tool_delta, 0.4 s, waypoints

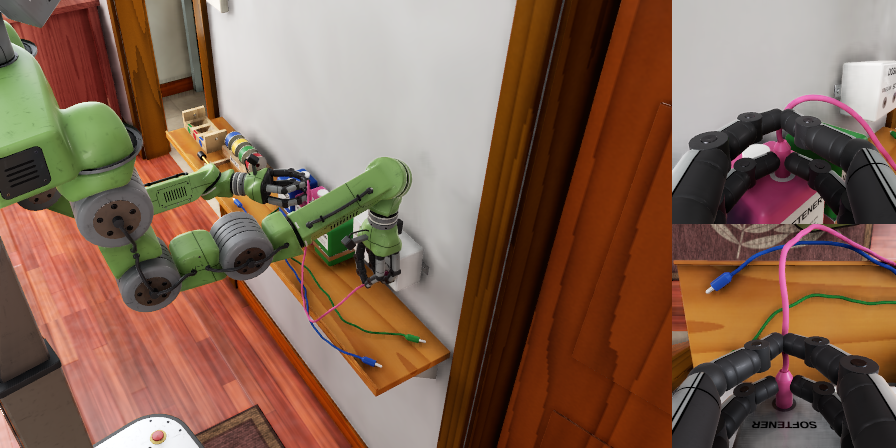R 87 991 1037, -7 100 -4, -55 0 83, 0, tips 19 -6 148, 18 5 147, -18 11 146, -18 -12 146. L -73 986 1349, 98 -6 -19, -19 5 -98, 0, tips 19 3 146, 18 -6 148, -18 -10 145, -18 8 145. Base. Camera 1140, 0 63 78, 100 -1 0

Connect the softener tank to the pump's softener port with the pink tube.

R503500501500499500501t500536474i500454460m500455465r500545466 L502498505500498499500t499469477i500547459m500542468r500460470 B501500501
